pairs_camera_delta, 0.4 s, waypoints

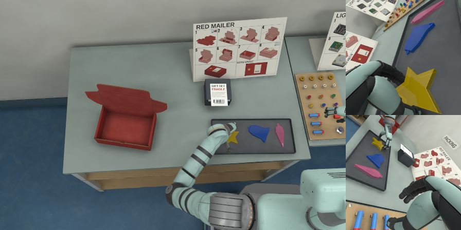R 683 13 1332, -8 32 94, -89 -46 8, 40, tips 13 13 104, 18 65 105, 3 66 105. L 256 87 1444, -1 36 93, -70 66 -26, 51, tips 13 -7 104, 18 -71 105, 4 -71 105. Base. Camera 1395, 1 -36 -93

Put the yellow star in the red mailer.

R: grip=-1 thumb thumb_x=+0 thumb_y=+1 thumb_z=+0 index index_x=+0 index_y=-1 index_z=+0 | L: grip=-17 thumb thumb_x=+0 thumb_y=-12 thumb_z=+0 index index_x=+0 index_y=+7 index_z=+0 middle middle_x=+0 middle_y=+3 middle_z=+0 | base forward=+0 left=+0 turn_left=+0.0
